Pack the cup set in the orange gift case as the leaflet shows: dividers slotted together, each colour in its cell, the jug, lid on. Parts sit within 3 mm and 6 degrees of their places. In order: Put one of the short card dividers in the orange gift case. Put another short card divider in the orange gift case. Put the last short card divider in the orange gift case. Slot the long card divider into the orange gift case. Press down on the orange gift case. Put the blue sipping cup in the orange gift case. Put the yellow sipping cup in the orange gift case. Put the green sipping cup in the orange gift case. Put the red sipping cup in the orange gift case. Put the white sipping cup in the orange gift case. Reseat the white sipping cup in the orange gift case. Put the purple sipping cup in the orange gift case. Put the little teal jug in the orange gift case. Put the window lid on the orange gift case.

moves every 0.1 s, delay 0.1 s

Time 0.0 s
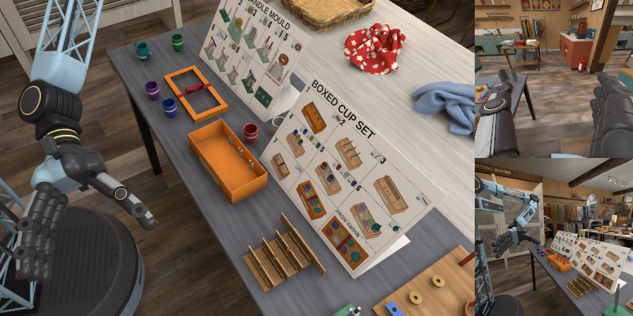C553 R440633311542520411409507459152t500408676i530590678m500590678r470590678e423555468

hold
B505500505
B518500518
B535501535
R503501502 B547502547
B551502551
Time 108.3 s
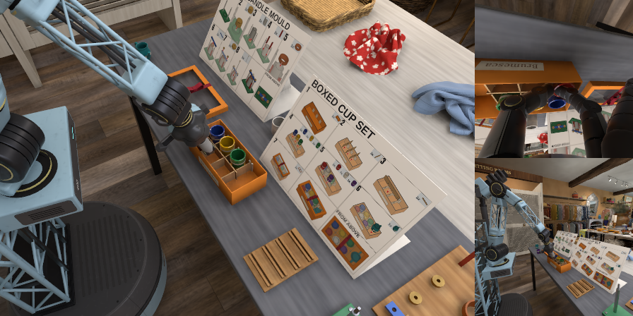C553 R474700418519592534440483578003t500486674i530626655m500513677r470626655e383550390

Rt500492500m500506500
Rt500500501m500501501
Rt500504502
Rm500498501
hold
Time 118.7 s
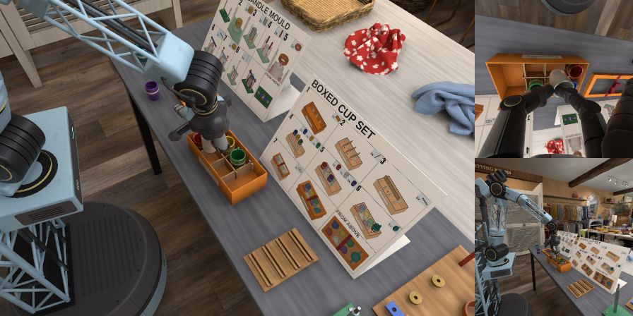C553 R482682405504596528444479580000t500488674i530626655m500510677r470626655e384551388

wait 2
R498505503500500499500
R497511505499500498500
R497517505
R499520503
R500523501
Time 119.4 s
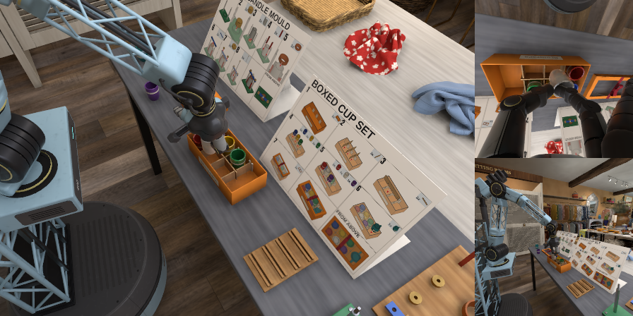C553 R482687407505596527443481580000t500488674i530626655m500510677r470626655e386551388

R500524500
R500523500
R500520500
R500514500
R500510500
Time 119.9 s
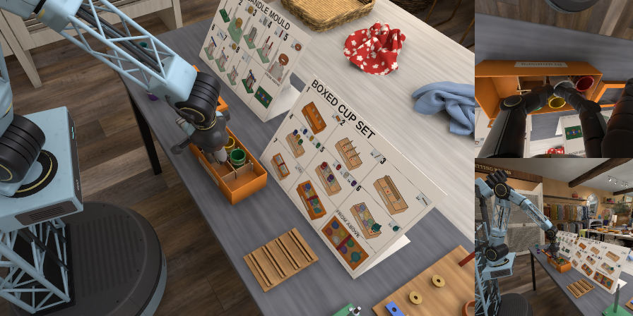C553 R482698407505596527443481580000t500488674i530626655m500510677r470626655e393553387

R500505500e504501503
hold
hold
hold
Rt500495500m500507500
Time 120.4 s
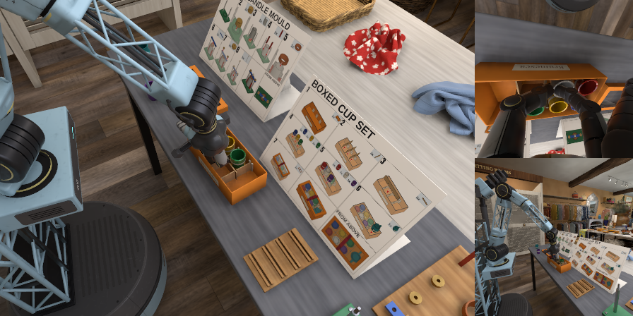C553 R482700407505596527443481580000t500488674i530626655m500510677r470626655e394553388

Rt500491500m500507499
Rt500489500m500507499
Rt500494500m500506500
Rt500500501m500502501
Rm500500502
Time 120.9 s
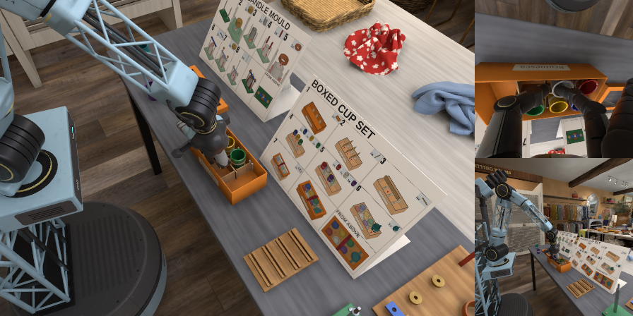C553 R482700407505596527443481580016t500479674i530626655m500518676r470626655e394553388

hold
Rt500501501
Rm500499500
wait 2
R501499497501499501500
R502499494501499502500
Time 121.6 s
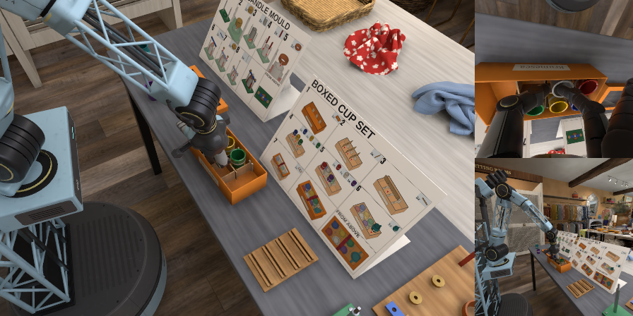C553 R482699407505596527443480580013t500481676i530626655m500517678r470626655e394553388

R502500494
R502501498
R500501500
R500501500
hold
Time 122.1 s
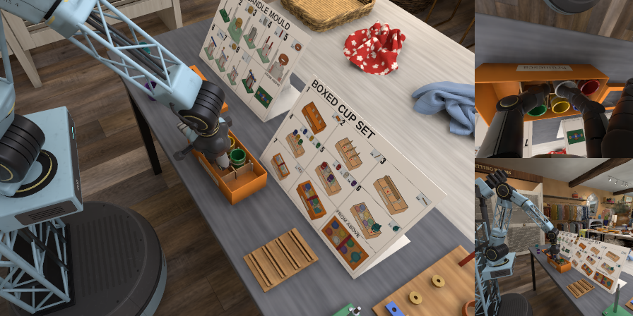C553 R482700405503596528443479579013t500481676i530626655m500517678r470626655e396554387

hold
Rt500508499m500491499
hold
hold
Rm500496499
Rt500505499m500495498
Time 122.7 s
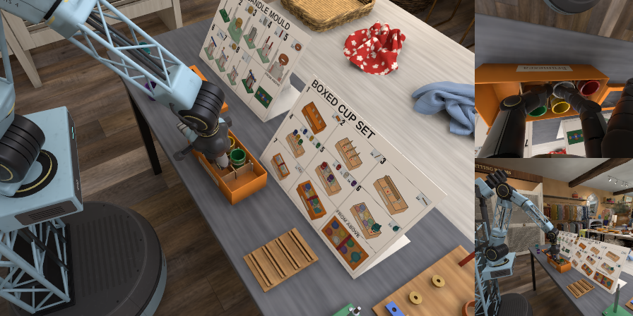C553 R482700405503596528443479579000t500487675i530626655m500511678r470626655e396554387

Rt500507498m500493496
Rt500508497m500491495
Rt500509497m500489494
Rt500509496m500486494
Rm500485493
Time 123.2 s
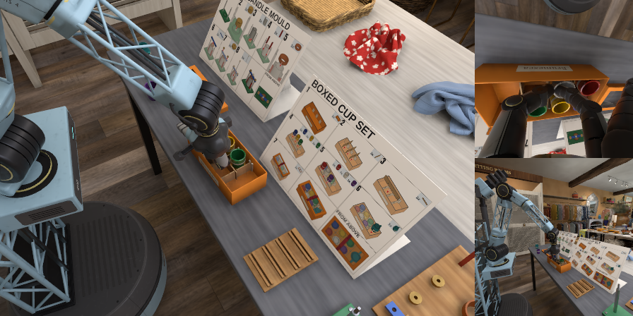C553 R482700405503596528443479579000t500490675i530626655m500511677r470626655e396554387

hold
hold
R500488499
R501475499
R500465499
R500464500
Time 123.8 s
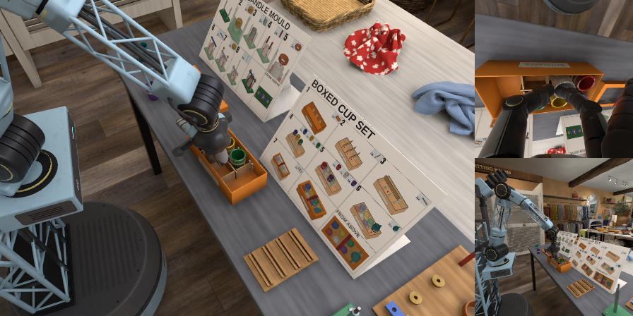C553 R482692405504596528443479579000t500490675i530626655m500511677r470626655e390552388

R501469500
R500476500
R500487500
hold
hold
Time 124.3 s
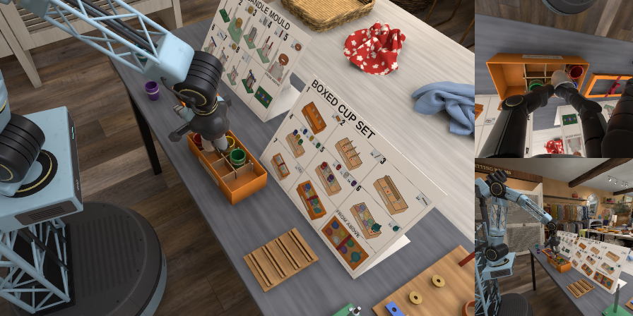C553 R482682405504596528443479579000t500490675i530626655m500511677r470626655e384550389

hold
hold
R499505502496500497500
R498510504492500494500
R497515505
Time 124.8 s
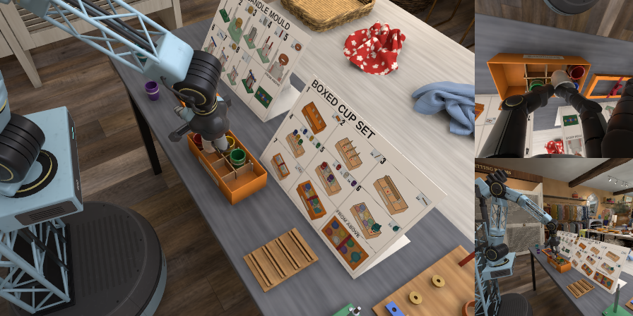C553 R482684406507597523442485580000t500490675i530626655m500511677r470626655e383550390

R498519503
R500523500
R500525500
R500523500
R500520499
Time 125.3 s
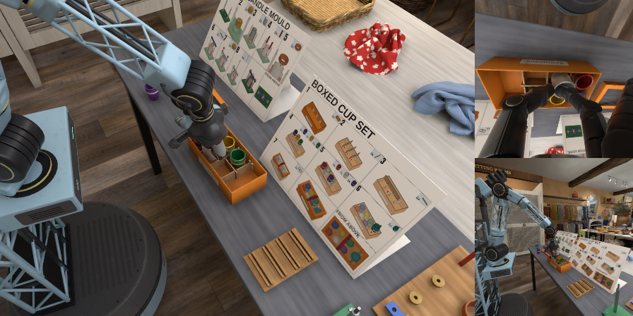C553 R482695406508597521442487581000t500490675i530626655m500511677r470626655e389552389

R499515500
R499510500
R500505500
R500501500500500499500
hold
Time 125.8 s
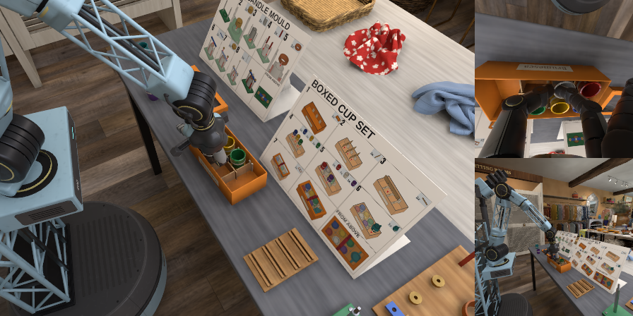C553 R482700406509597521442488581000t500490675i530626655m500511677r470626655e392552389

hold
hold
Rt500490500m500508500
R500500500t500486499m500507499
Rm500507499
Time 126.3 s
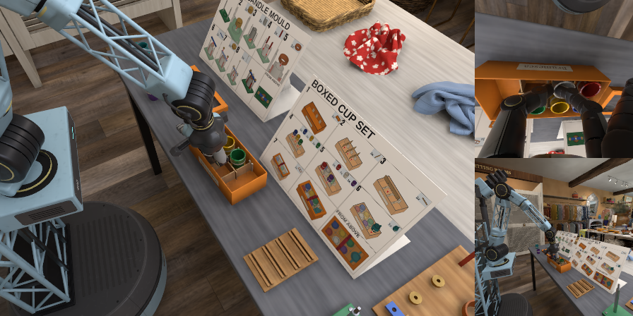C553 R482699406509597521442488581008t500484675i530626655m500515676r470626655e391552389

Rt500494500m500505500
Rt500501501m500501501
Rt500504501m500499502
hold
Rm500498501
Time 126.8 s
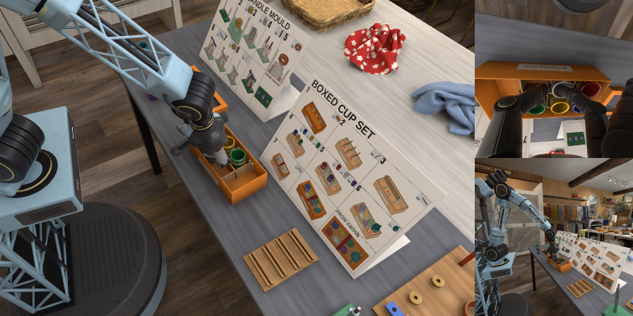C553 R482699406509597521442488581014t500480675i530626655m500518678r470626655e391552389

hold
hold
R500487500
R499474501500502500500
R492463510500509496500
R485461519501516493500
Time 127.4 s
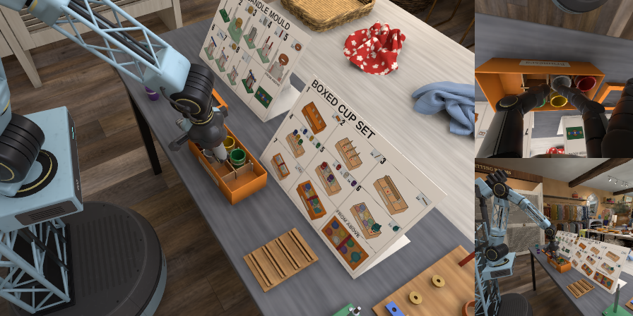C553 R481691407512597521446489583012t500481675i530626655m500517678r470626655e383550390

R477460529503521491500
R473462534508523491500
R469466539512523494500
R465469543516523501500
R463474547519522509500
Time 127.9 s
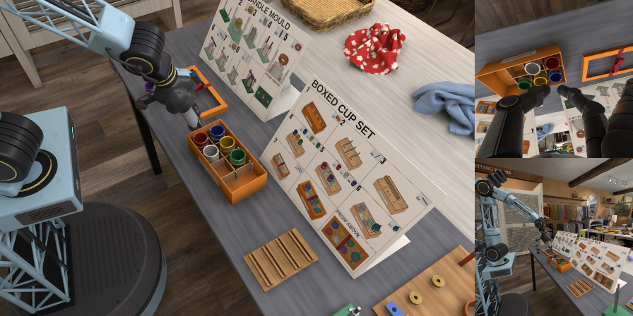C553 R468673425531592525480480596012t500482675i530626655m500517678r470626655e350547393

R461479550521521517500
R459485551522520521500
R458492551522519524500
R457500551522518525500
R457509551521517527500
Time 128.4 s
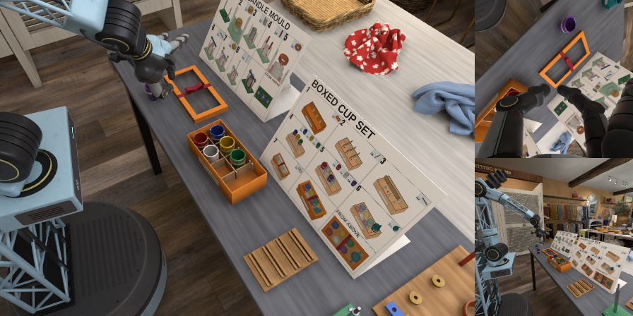C553 R447666451515586549526449582012t500482675i530626655m500517678r470626655e340548392

R457517549516517529500
R460525545508516531500
R464531541500514530500
R470534534491509526500
R477533526487504520500
